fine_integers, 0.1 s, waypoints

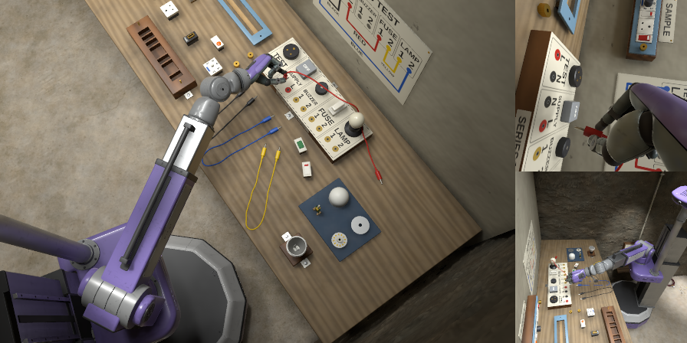R 675 426 127, 72 -39 -57, 55 83 12, 0, tips 16 39 122, 16 62 122, 7 33 73, -8 29 66, -17 31 58. Base. Camera 428 -200 1391, 6 29 -96, 93 -37 -6
67535,42593,12728,6942,20708,-1966,0,1615,3948,12237,1579,6185,12216,688,3269,7268,-808,2947,6577,-1704,3115,5821,0,0,0

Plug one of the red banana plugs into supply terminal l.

67422,42852,9128,6771,20614,-1990,16,1715,4948,11837,1780,5073,11910,687,3272,7074,-856,2958,6445,-1603,3115,5821,-19,-9,-3
